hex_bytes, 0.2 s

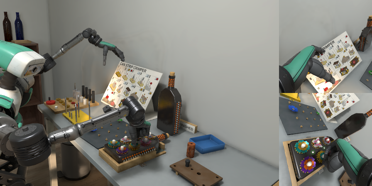R 4 484 871, 2 100 1, 21 -1 98, 0, tips 17 41 105, 20 51 106, 6 43 67, -10 40 60, -21 40 54. L -142 259 1438, 29 93 -23, -92 20 -34, 96, tips 15 12 123, 21 -106 124, 4 -106 125, -13 -107 122, -28 -104 102. Base. Camera 555, 1 30 95, 100 -4 0

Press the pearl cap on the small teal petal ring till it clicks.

7FF8077EB800800800FEB8008008008008008008018017E87FB80C7EA7F48047F0800800800800800800000800800800800800800800800800800800800800800800800800800
